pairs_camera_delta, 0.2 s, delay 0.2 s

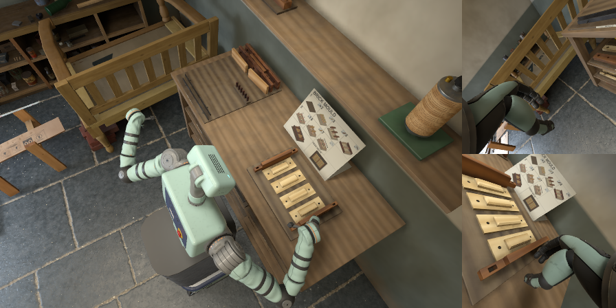R 358 328 1245, 1 50 87, 67 -65 37, 32, tips 13 17 104, 18 62 105, 3 62 105. L -510 -176 1558, 0 49 87, 47 77 -44, 36, tips 12 -15 105, 18 -63 105, 3 -64 105. Base. Camera 1388, 0 -50 -87

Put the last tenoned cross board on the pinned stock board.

R: position x=+0 y=+1 z=+0 grip=-1 thumb thumb_x=+0 thumb_y=+0 thumb_z=+0 index index_x=+1 index_y=+1 index_z=+0 | L: position x=+0 y=+0 z=-1 grip=-1 thumb thumb_x=+0 thumb_y=+0 thumb_z=+0 index index_x=+0 index_y=+0 index_z=+0 middle middle_x=+0 middle_y=+0 middle_z=+0 | base forward=-12 left=+14 turn_left=-1.7
